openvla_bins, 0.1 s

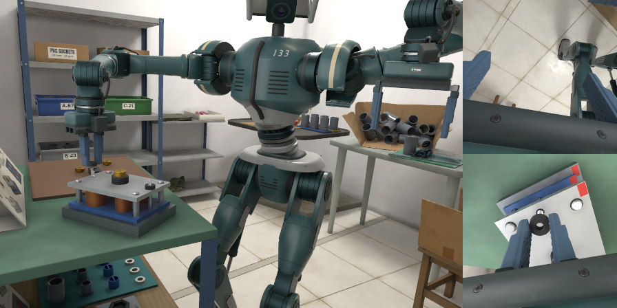R -347 15 869, -6 97 23, 58 -15 80, 22. L 339 -51 670, -5 97 22, -83 -17 53, 110. Base. Camera 361, 5 -97 -22

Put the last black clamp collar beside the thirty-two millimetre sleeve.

128 130 129 128 128 128 0 128 128 128 128 128 128 255 128 128 128
